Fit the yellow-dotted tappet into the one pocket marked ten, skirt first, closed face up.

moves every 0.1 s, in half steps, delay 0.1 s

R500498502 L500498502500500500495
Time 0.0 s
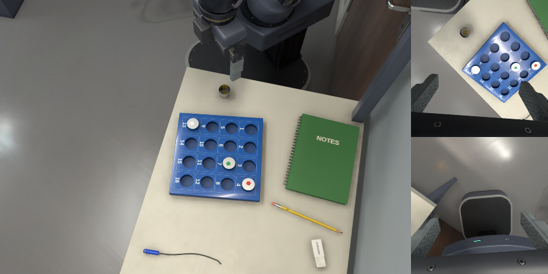C567 R439672436500600500449500586110e469620508 L500670367500600500551500414110e558618421

L502504504500502502500
L504514506500506506490
R502500504 L508530510498514512500
L510546514498520518486
L512558516498524522500
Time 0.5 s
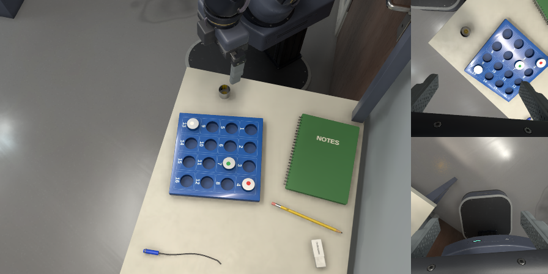C567 R439672436500600500449500586110e469620508 L501675368494600500545502411110e560618423

L512562518498526524481
L510562518498528524500
L512562518498528524476
L512564518498528524500
L512562518498528524495
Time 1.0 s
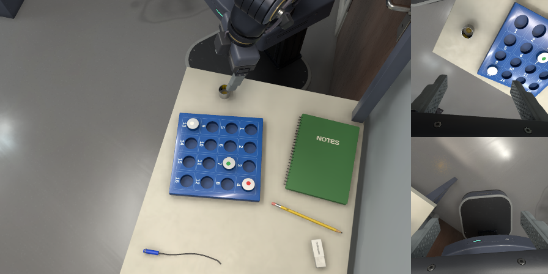C567 R439672436500600500449500586110e469620508 L504692372474596502521508402086e567617430

L512562518498528524500
L514564520498528524496
L514562520498528524500
L512560520496528524495
L514562520496528524500
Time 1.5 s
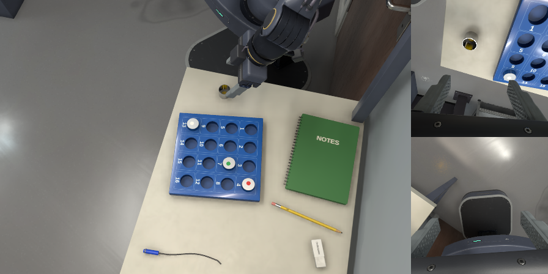C567 R439672436500600500449500586110e469620508 L507709377455589509494507400072e567617431

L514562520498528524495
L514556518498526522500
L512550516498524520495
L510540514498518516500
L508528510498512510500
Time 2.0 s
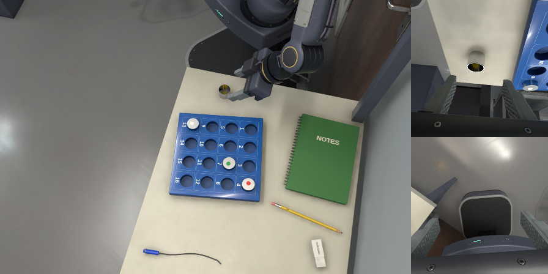C567 R439672436500600500449500586110e469620508 L510724381441579519471502404062e558618421

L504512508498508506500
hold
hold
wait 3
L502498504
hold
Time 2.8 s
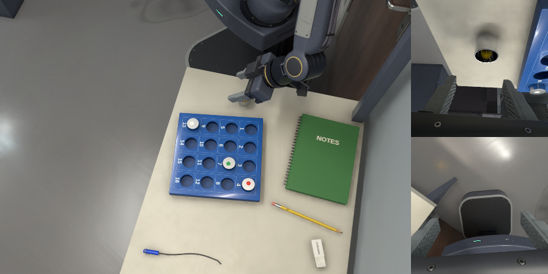C567 R439672436500600500449500586110e469620508 L510727382439577521467500406062e554619416

hold
L502498502
L514500494500504500500
L528502485500510500500
L544504477500518500500
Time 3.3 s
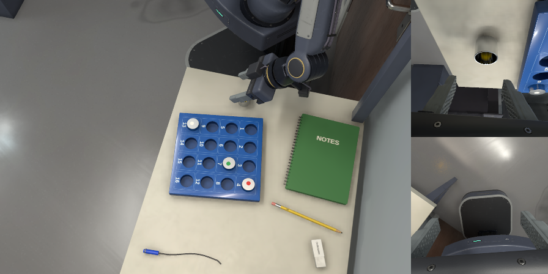C567 R439672436500600500449500586110e469620508 L512727381440577523465500406062e554619416

L549508475500524500500
L532522485500522500500
L506536498500512500500
L490536508
L486528512
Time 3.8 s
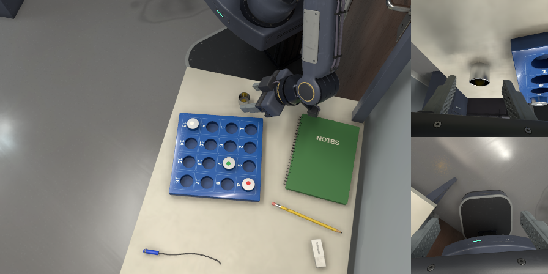C567 R439672436500600500449500586110e469620508 L519733377444577532451500413062e548624405

L488516512
L492508508
hold
hold
hold
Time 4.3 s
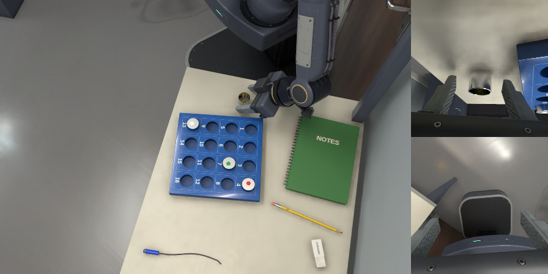C567 R439672436500600500449500586110e469620508 L517736378444577531451500413062e546625403

L500498502500500500460
L500498502500500500460
L500500502500502500460
hold
L502498502
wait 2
L500498502500498500460
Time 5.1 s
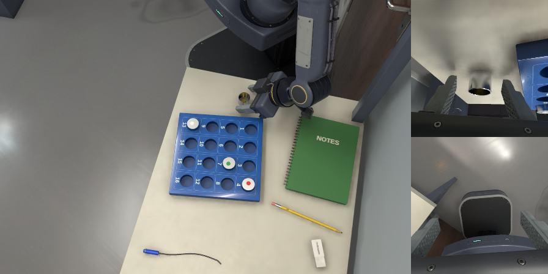C567 R439672436500600500449500586110e469620508 L517736378444577532450500413054e546625402

L500498502500498500461
hold
L500494502498500498500
L500488502496502494500
L500484502490502486500
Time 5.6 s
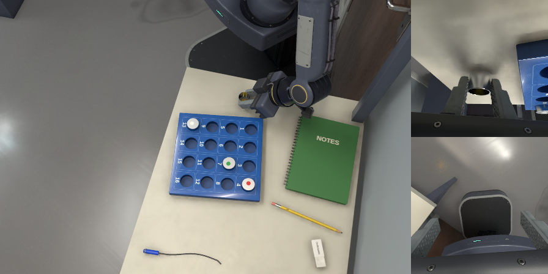C567 R439672436500600500449500586110e469620508 L517736378444577531451500413030e546625403

L502486504484500476500
L500490504483500468500
L500492502481500466500
L500496502481500468500
L500496502481500468500
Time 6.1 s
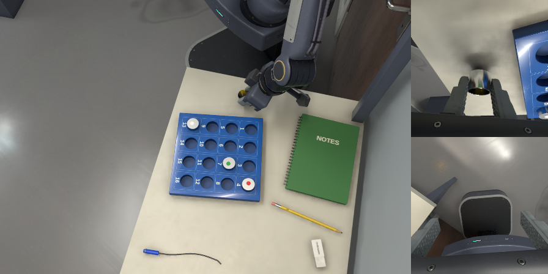C567 R439672436500600500449500586110e469620508 L517733379463591521451501413030e551620414

L500496502481500466500
L500494502481500466500
L500494504481500466500
L500496502481500466500
L500498502479500466500
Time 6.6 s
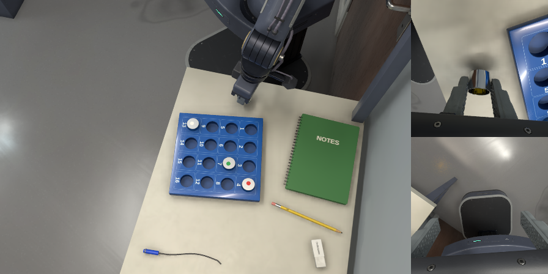C567 R439672436500600500449500586110e469620508 L516732379492600505450501413030e554618419

L502498502479500466500
L502498502479500466500
L500500502481498468500
L500500502481498468500
L500500502481500466500
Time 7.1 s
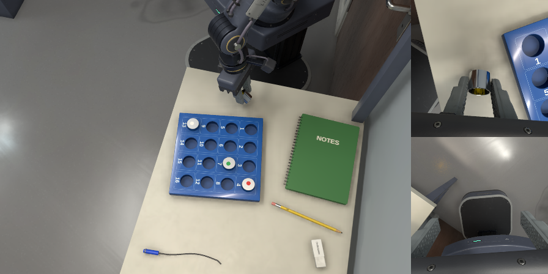C567 R439672436500600500449500586110e469620508 L516732379522597487450500413030e546618418

L500500502481500466500
L500502502481500468500e410512506
L502502502481500468500
L502502504481500466500
L500504502481500466500
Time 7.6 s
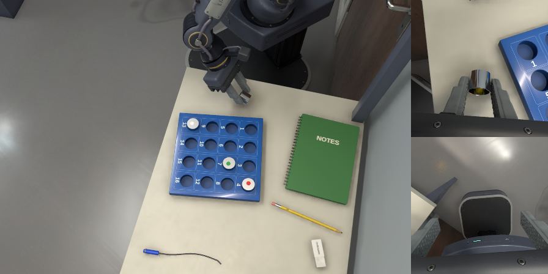C567 R439672436500600500449500586110e469620508 L516733379550582472451500413030e525620418

L500508502483500470500
L500508502486500478500
L502508502
L502504502498500498500
hold
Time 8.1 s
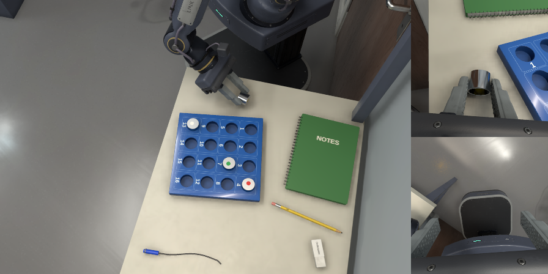C567 R439672436500600500449500586110e469620508 L516735379567564462451500413030e506627420

hold
hold
L502500502500500500510
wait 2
L500498500
hold
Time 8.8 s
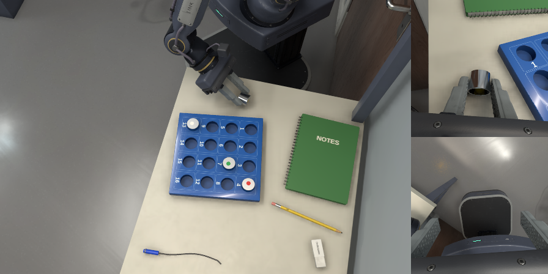C567 R439672436500600500449500586110e469620508 L516736379567564462451500413032e505627420

hold
L502498502502500504500
L502498502508500512500
L502498502512500522500
L502498502517500528500
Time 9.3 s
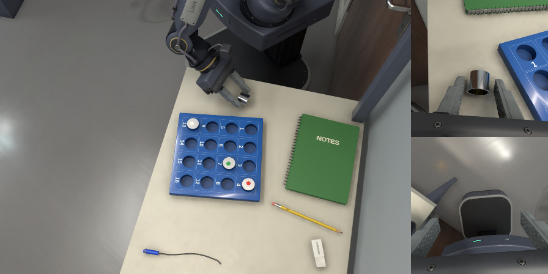C567 R439672436500600500449500586110e469620508 L516735379563569465451500413040e508626419

L502498502519500532500
L502498500519500534500
L502500500519500534500
L504500500519500534500
L504498500519500534500
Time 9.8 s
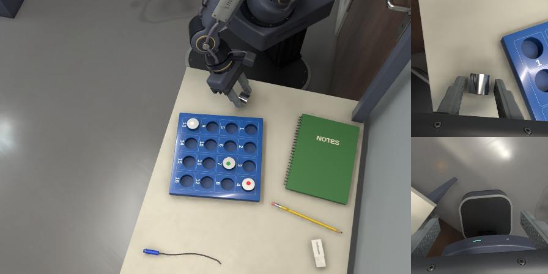C567 R439672436500600500449500586110e469620508 L517736378539589478451501413040e530620416

L504498500519500536500
L504500500519500534500
L504500502519500534500
L504500502519500534500
L504500500519500534500
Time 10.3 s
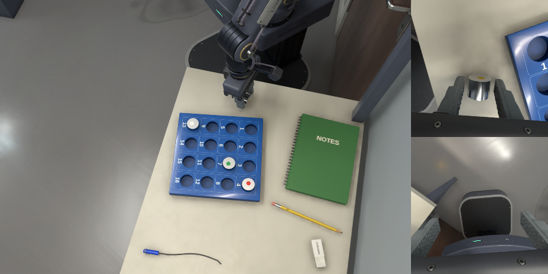C567 R439672436500600500449500586110e469620508 L517736378509600495451500413040e548618417

L504500500519500534500
L504500500519500534500
L502500500519500534500
L502500500519500534500
L502500500519500536500
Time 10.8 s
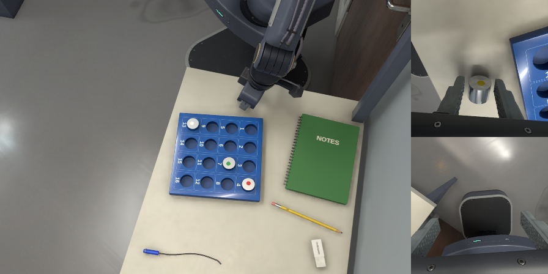C567 R439672436500600500449500586110e469620508 L518736378479597513451501413040e552619416

L502500502519502536500
L502498502519502534500
L500498502519500532500
L500500502515500530500
L500500502512500522500
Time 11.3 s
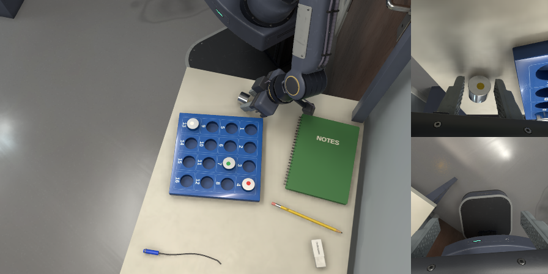C567 R439672436500600500449500586110e469620508 L519737377451582528451501413040e549623407

L500498502508500514500
L500498502
hold
hold
L502498502500500500460
hold
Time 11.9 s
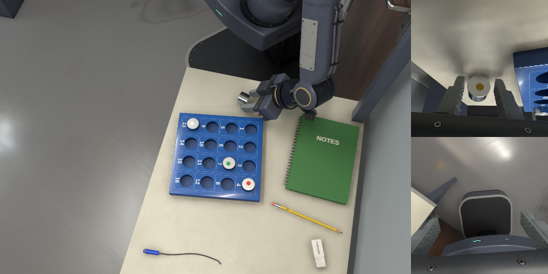C567 R439672436500600500449500586110e469620508 L519737377444576532451500413040e548626401

hold
hold
hold
hold
L500492504498500498500
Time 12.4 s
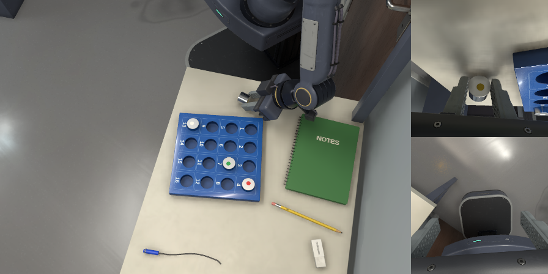C567 R439672436500600500449500586110e469620508 L519737377444576532451500413030e548626401

L500482504496500494500
L500468502492500486500
L500458502486500476500
L498452498483500470500
L496452494481500468500
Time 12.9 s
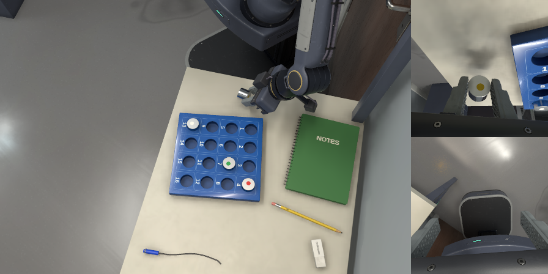C567 R439672436500600500449500586110e469620508 L519730377454585526451500413030e551621410

L490458484481500468500
L484464476481500466500
L479474472481500466500
L475482467479500466500
L475488467479500466500
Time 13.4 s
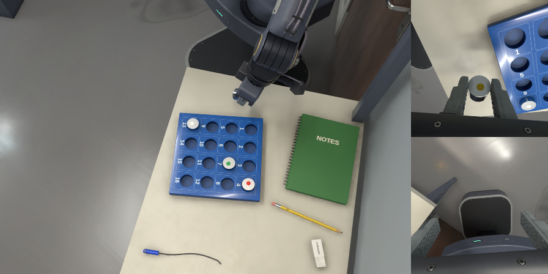C567 R439672436500600500449500586110e469620508 L515721371482598510450500413030e558618421

L475492467481500468500
L475496465481500466500
L473496465481500466500
L473494467479500466500
L475494467479500468500
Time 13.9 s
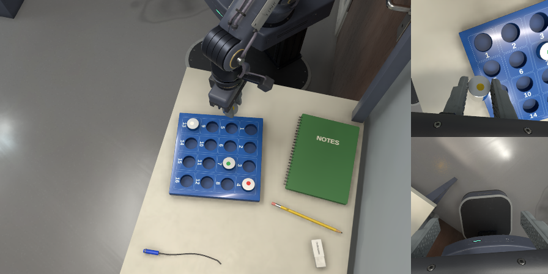C567 R439672436500600500449500586110e469620508 L508720362513599493450501413030e548619414

L475496467481500468500
L475496467481500468500
L473496469481500466500
L473496467481500466500
L473500467481500466500e406532492
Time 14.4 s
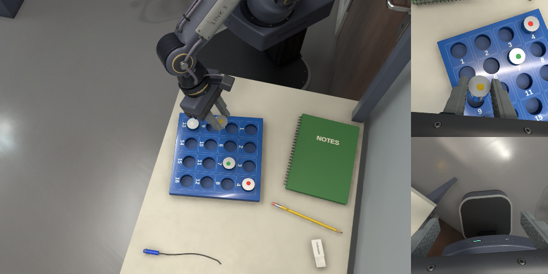C567 R439672436500600500449500586110e469620508 L501719353542588477451501413030e529623409

L477504470479500468500
L477512474479502468500
L482522480481502470500
L488524490486500476500
L496520498
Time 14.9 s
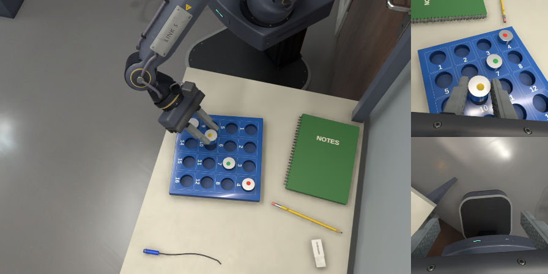C567 R439672436500600500449500586110e469620508 L495723345565567463450500413030e506633407

L500510500
hold
L502500502
hold
hold
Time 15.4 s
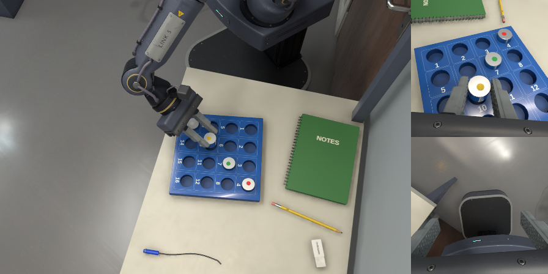C567 R439672436500600500449500586110e469620508 L495725345566565462451500413030e502637406

L500504504
L500510504498500500500
L502514504
L502512502
L502512502
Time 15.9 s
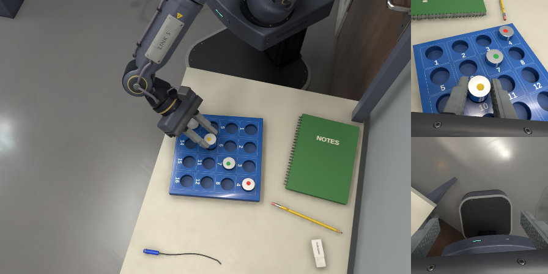C567 R439672436500600500449500586110e469620508 L495728345566564462451500413030e501638406

L500510502
L500508502
L500504502
hold
hold
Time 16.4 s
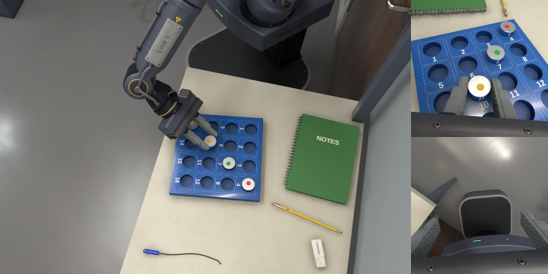C567 R439672436500600500449500586110e469620508 L495730345566564462451500413030e499639405

hold
L502502502
L502506502
L502508502
L500508502
L500506502
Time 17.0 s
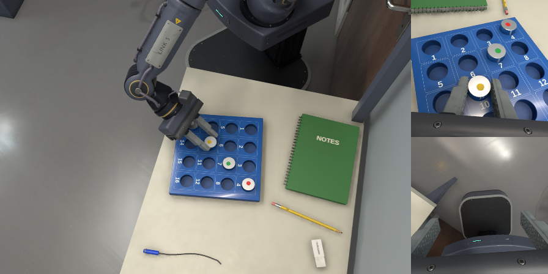C567 R439672436500600500449500586110e469620508 L495732345566564462451500413030e499640405

L500504502
hold
hold
L500500502500500498512
hold
L502500502500500500500
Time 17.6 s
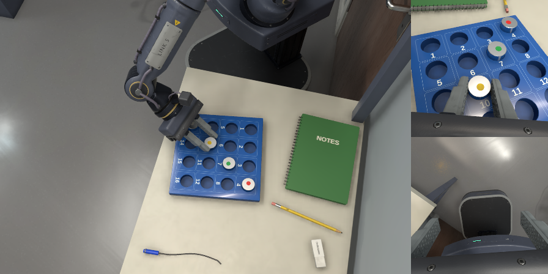C567 R439672436500600500449500586110e469620508 L495733345567564462451500413030e498640405

hold
hold
L500498502
L500496502
L498486504
L496474504500500502540
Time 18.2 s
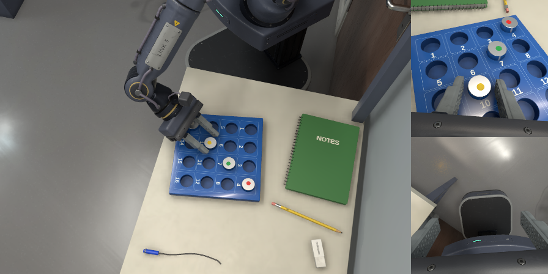C567 R439672436500600500449500586110e469620508 L495733345567564462451500413042e498641405

L492458508502500504540
L488444510506500508540
L480430514510500516540
L476422518512500520540
L474422517512500520540
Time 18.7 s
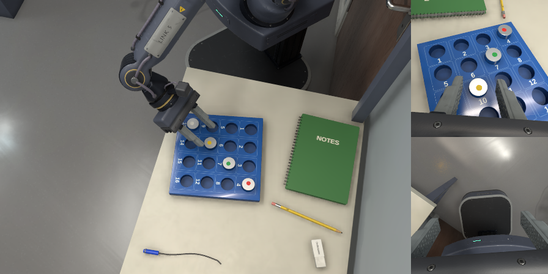C567 R439672436500600500449500586110e469620508 L492721347562570465451500413052e505634407

L476430516510500518540
L484448514508498512529
L492468510506500508500
L496484506
hold
